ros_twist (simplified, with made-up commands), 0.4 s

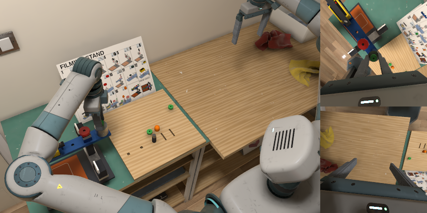R 683 -399 347, 0 0 -100, 0 100 0, 128. L 572 330 266, 0 0 -100, 92 -40 0, 35. Camera -92 431 1123, 57 -30 -76, -44 -90 2

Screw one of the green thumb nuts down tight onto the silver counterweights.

right_twist: {linear: {x: 0.000, y: 0.000, z: 0.000}, angular: {x: 0.00, y: 0.00, z: 0.00}}
right_gripper: {position: 0.128}
left_twist: {linear: {x: 0.000, y: -0.001, z: 0.001}, angular: {x: 0.01, y: 0.00, z: 2.08}}
left_gripper: {position: 0.035}
